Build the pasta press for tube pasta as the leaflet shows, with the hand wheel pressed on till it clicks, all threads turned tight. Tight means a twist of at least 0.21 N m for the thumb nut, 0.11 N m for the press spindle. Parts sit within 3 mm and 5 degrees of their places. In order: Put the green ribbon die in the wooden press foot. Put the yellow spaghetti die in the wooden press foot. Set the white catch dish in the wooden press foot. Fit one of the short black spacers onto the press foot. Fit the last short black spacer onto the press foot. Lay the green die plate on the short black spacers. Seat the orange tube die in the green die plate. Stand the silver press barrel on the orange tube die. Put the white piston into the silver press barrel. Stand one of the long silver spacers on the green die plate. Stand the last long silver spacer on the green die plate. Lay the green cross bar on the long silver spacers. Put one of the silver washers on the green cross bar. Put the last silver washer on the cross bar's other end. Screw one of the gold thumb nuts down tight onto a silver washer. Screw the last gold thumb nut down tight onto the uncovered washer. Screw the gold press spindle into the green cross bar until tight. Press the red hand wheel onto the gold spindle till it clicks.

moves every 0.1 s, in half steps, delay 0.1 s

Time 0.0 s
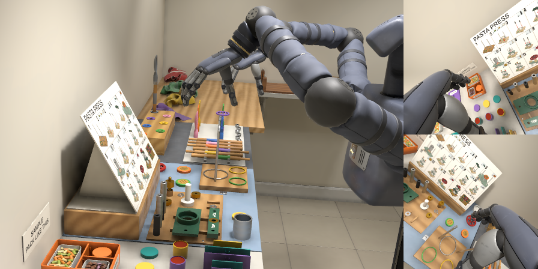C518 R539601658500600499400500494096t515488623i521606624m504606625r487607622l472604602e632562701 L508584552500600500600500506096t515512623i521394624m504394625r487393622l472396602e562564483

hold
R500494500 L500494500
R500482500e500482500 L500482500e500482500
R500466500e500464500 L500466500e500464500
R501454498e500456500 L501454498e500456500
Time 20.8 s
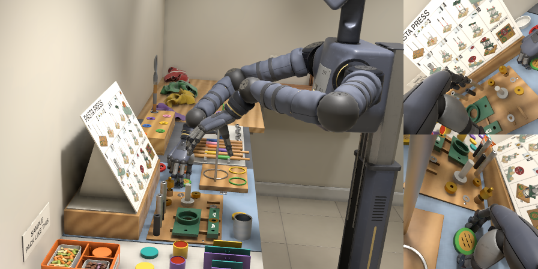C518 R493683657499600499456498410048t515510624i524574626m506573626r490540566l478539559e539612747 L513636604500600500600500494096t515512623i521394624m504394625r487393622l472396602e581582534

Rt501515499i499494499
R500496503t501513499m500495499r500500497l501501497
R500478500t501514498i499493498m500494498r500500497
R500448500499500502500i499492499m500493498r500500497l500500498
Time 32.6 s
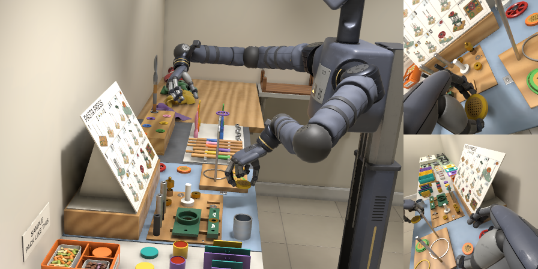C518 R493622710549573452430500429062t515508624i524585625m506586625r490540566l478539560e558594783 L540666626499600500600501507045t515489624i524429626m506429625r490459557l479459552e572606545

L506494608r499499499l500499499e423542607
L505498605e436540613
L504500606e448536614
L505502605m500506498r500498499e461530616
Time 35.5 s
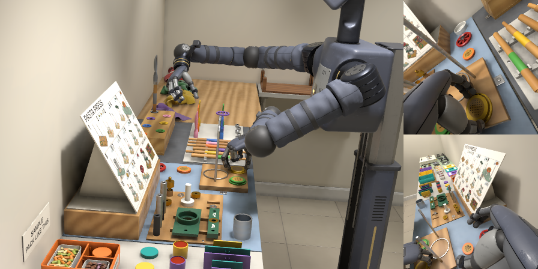C518 R494622710549573452430500429062t515508624i524585625m506586625r490540566l478539560e558594783 L540676683499600500600501507050t514491624i524426626m506426625r490457555l478458550e549626605

L506452479t500503500r500502506l501502505e486478482
L507446458500502500500t500499500r500501504l500502504
L506446429500504500500r500501507l500500504
L502450408500504497500r500501505l500501504
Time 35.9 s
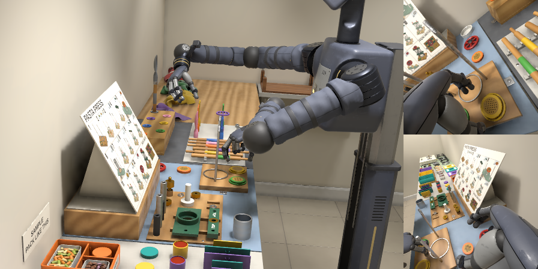C518 R494622710549573452430500429062t515508624i524585625m506586625r490540566l478539560e558594783 L541665676499600500600501506064t515494624i524414626m506415625r490459560l478460555e547622601

L495456401500504497500t500498500r500501504l501501504e506462394
L485458401500504500500r500500502e514452390
L479458403500504500500r500500501e525450388
L475458405498506499500l500500501e538450388
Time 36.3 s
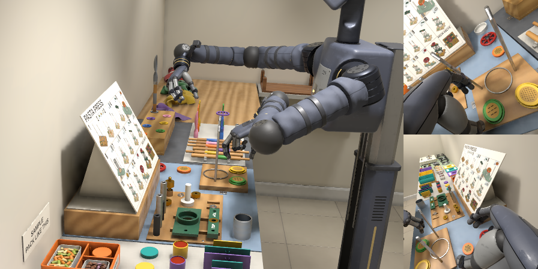C518 R494622710549573452430500429062t515508624i524585625m506586625r490540566l478539560e558594783 L540656654499600501600501503062t515492624i524414626m506415625r490460566l479461559e548614579

L469458406498506499500e550446389
L463456406500504500500e560444395
L458456410500504500500e567446405
L454458412500504500500i500501500e572446416
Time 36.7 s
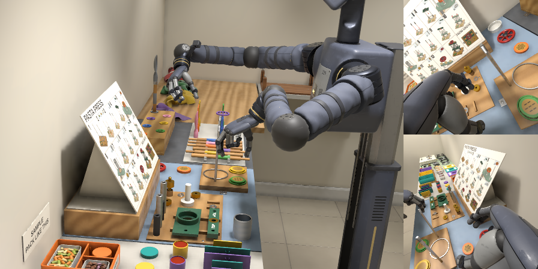C518 R494622710549573452430500429062t515508624i524585625m506586625r490540566l478539560e558594783 L532646633500600500600500499062t515492624i524414626m506415625r490460566l478461560e559602554

L450458414500504500500
L445460417500504500500
L442466421500504500500
L445474427500504500500
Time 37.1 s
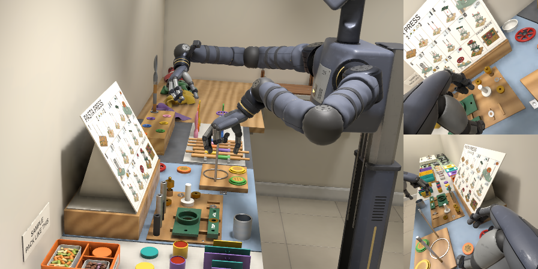C518 R494622710549573452430500429062t515508624i524585625m506586625r490540566l478539560e558594783 L521637615500600500600500495062t515492624i524415626m506415625r490460566l478461560e575592539

L457490447
L473506469
L487508487
hold
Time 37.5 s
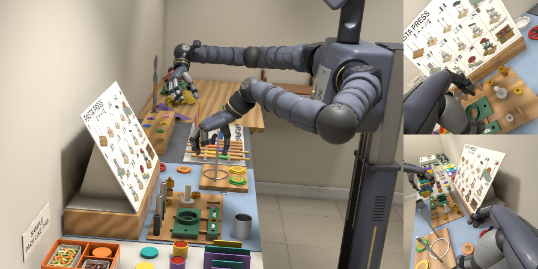C518 R494622710549573452430500429062t515508624i524585625m506586625r490540566l478539560e558594783 L513636604500600501600500494062t515492624i524415626m506415625r490460566l478461560e582589535

L500500500
hold
B501500501
B507500509
B516500520
